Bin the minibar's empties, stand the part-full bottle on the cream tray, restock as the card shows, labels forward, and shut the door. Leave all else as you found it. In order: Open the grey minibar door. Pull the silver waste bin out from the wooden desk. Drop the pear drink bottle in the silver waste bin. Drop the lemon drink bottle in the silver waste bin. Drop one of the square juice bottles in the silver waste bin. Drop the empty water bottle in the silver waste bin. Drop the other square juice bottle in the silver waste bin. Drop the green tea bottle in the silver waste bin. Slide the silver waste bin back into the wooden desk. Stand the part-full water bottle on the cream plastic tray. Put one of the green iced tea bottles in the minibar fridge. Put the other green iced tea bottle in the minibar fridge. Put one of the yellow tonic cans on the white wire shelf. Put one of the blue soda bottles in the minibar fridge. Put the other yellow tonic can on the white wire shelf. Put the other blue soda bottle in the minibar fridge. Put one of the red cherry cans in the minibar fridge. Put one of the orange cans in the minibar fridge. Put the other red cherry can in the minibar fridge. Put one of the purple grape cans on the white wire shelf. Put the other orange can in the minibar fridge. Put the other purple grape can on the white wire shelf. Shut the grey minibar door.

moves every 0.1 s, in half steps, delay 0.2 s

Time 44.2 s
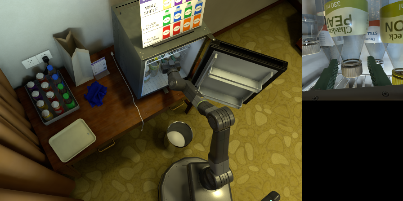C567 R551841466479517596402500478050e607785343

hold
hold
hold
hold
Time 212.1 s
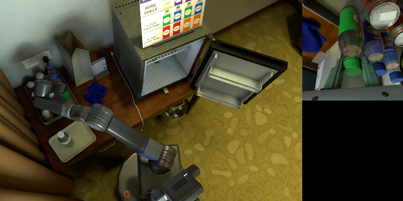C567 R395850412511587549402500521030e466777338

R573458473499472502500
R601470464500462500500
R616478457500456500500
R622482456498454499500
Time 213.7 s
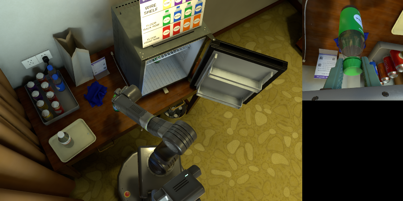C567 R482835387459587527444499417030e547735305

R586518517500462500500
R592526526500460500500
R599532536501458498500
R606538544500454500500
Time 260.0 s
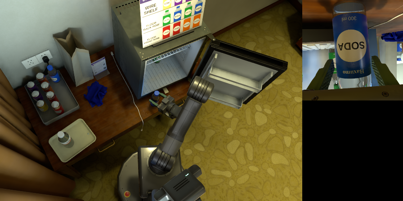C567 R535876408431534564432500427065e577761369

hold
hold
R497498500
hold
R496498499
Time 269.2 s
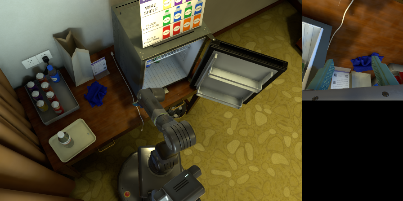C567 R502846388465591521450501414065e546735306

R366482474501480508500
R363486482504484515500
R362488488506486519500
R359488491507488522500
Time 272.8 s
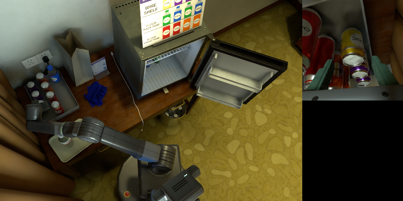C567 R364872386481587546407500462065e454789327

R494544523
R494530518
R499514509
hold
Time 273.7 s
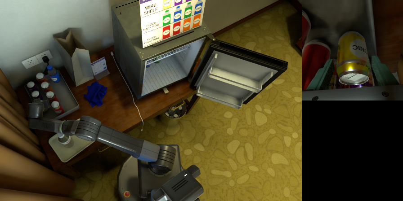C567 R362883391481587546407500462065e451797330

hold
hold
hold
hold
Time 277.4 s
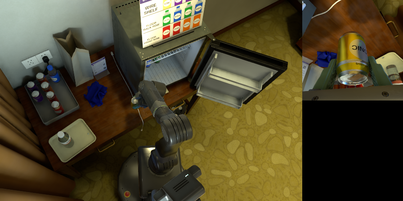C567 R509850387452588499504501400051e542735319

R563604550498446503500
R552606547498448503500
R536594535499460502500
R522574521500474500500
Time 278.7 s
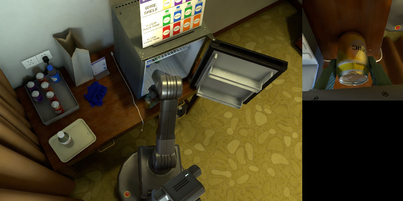C567 R527884400458587474554500416051e541754367

R500498497
R500500497500500500516
hold
hold
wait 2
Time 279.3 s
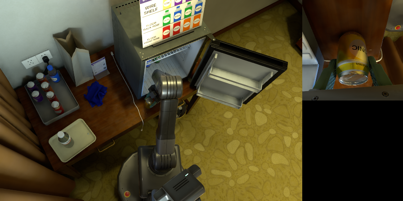C567 R527884400458587474553500415051e541754367

hold
hold
hold
hold
hold
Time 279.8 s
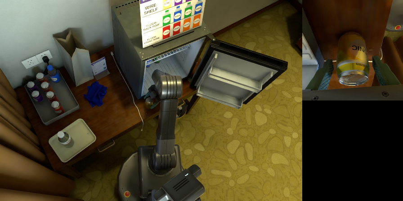C567 R527884400458587474553500415067e541754367

R500498497
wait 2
R497500498494512508500
R495502497490524517500
R496500499489536526500
R494498501487546535500
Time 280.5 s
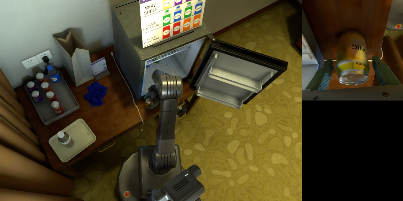C567 R526884400453584474548500412067e544755369

R494498501488552541500
R494498501493554541500
R495496504497554542500
R495496504499554543500
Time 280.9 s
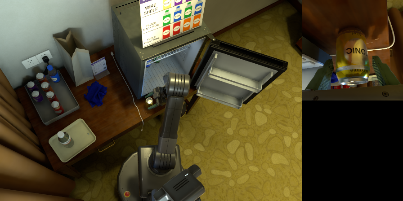C567 R525885400426566489515500401067e556759374

R498496506503550541500
R501496506509546536500
R500496503509536526500
R499498502504524518500
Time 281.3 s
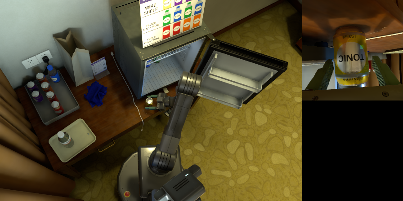C567 R524884402411540522476500403067e571768380

R500498500503512510500
hold
hold
hold
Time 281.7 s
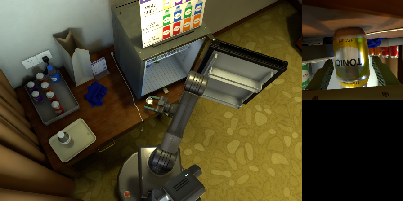C567 R525884402412529537461500408067e576772382

hold
R497498498
hold
R497500498
hold
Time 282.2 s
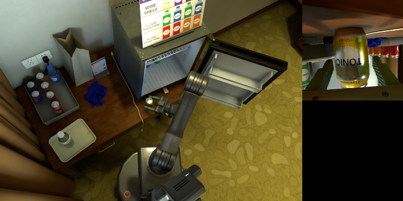C567 R525884402412529537461500408067e576772382

hold
hold
R498498499500500500478
hold
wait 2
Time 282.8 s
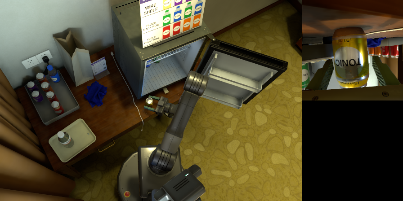C567 R524884402412529537461500408067e575772382

hold
hold
hold
hold
R500472497
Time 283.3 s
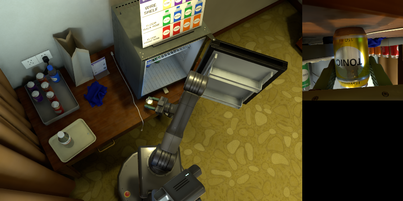C567 R524884402412529537461500408052e575772382

R504444501500502500500
R518424513500510500500
R535414527502520501500
R553402540502530501500
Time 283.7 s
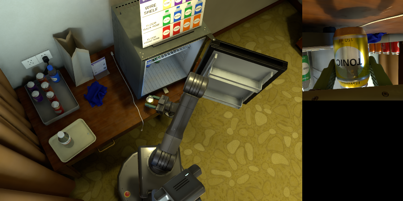C567 R526874404413530540458499409052e573762373

R566394549500536500500
R571390553500538500500
R571390553502538501500
R571390553502538501500
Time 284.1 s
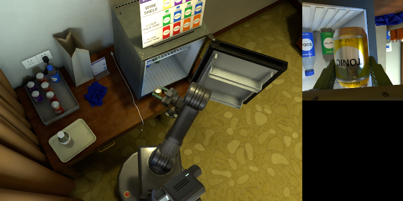C567 R540852414425530560437499422052e567746349

R572390551500538500500
R572392551501540498500
R572392551501540498500
R568396549500538500500
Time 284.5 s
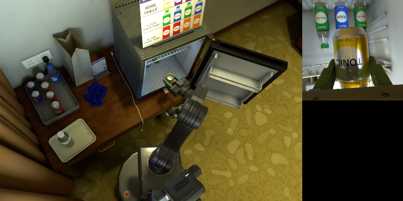C567 R555828425445529578418500443052e558737327

R564404545500534500500
R551426536502526501500
R534450524502518501500
R516474512501510498500
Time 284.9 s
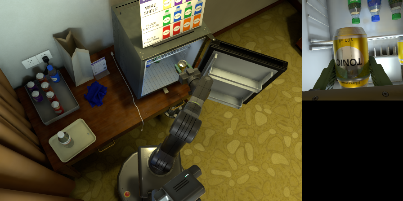C567 R569808434466529589407499464052e551735315

hold
hold
hold
R500500500
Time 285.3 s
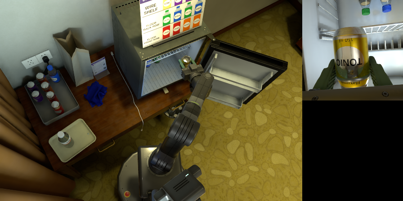C567 R571805436470529591405500469052e550735314

hold
R500500500
R500502500
hold
R500500500
hold
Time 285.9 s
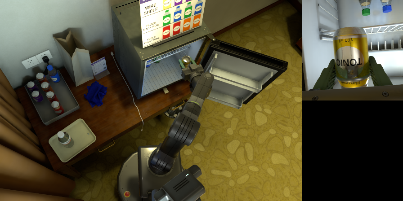C567 R571805436470529591405500469052e550735315

hold
R497498522
R494498550
R490502576
R487502591
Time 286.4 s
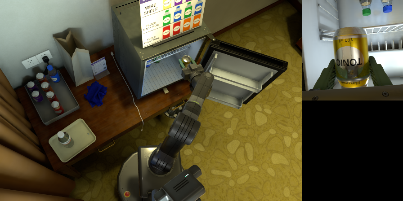C567 R571805439470529591405500469052e552735319

R487500598
R489500598
R489500588
R487500577
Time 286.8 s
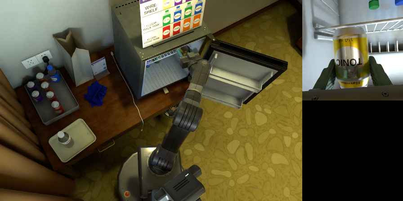C567 R569806460470529591405500468052e556739334

R487502557
R488504538
R493506517
R497510505
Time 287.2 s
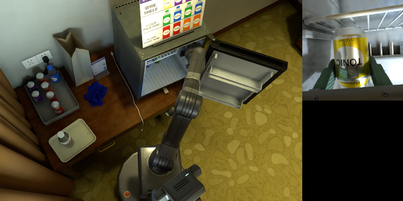C567 R566807475470529591405500468052e557742345

R498506499
hold
hold
hold
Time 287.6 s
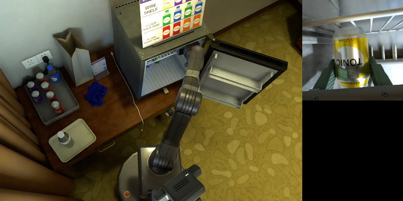C567 R566809477470529591405500469052e558743346

R500500497500500500514
hold
hold
hold
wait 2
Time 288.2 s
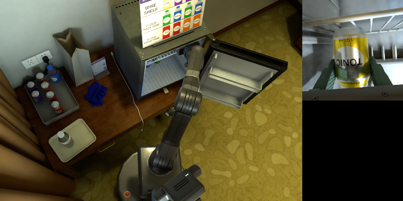C567 R566809477470529591405500469066e558743346

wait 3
R498498496
R496496495
hold
hold
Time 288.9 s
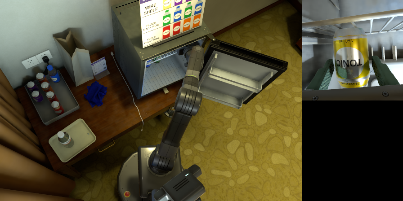C567 R566809477470529591405500469066e558743346

hold
R508496471
R514496442
R517494414
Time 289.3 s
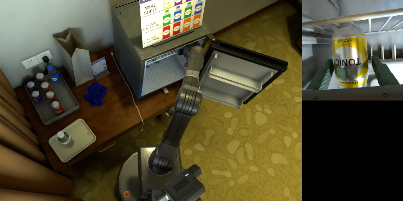C567 R566809475470529591405500469066e557742344

R515498400
R514498390
R509500387500496500500
R495504383500486500500
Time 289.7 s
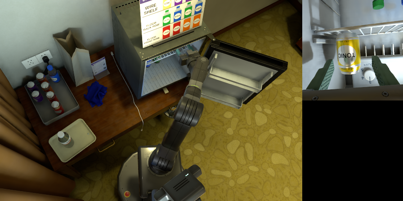C567 R570808454470529591405500469066e555738329

R473510383500474500500
R441520390498452499500
R413528394498434499500
R401532398499426502500
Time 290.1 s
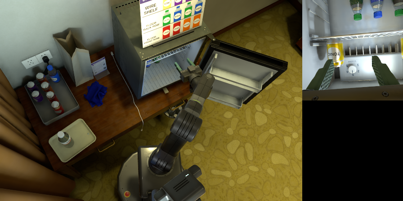C567 R564810429453529583413501450066e552735317

R398532398499424502500
R394530400497428498500
R388530406496434495500
R380526417497444490500
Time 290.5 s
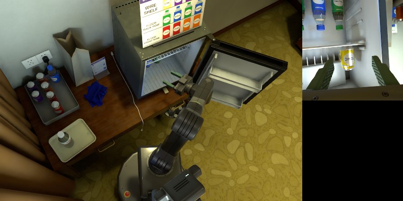C567 R542817408417530548450500413066e554736320

R377524432496456488500
R373522444494468484500
R371520457495480479500
R369516471496492478500
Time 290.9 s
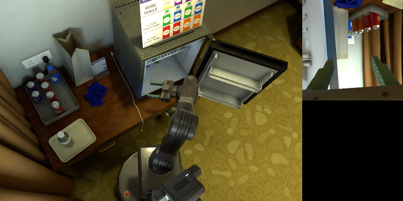C567 R516822393409538518481500402066e548735317

R369512481496500475500
R369510488496504475500
R370510493496508475500
R370510493495510472500
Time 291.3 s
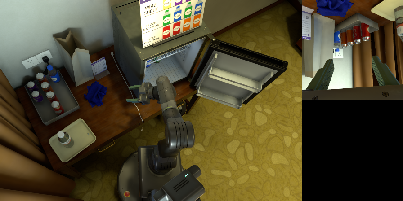C567 R488826388417554514483500401066e546735307

R370508493495510472500
R370506493496510475500
R367506494495510477500
R365506493495508477500
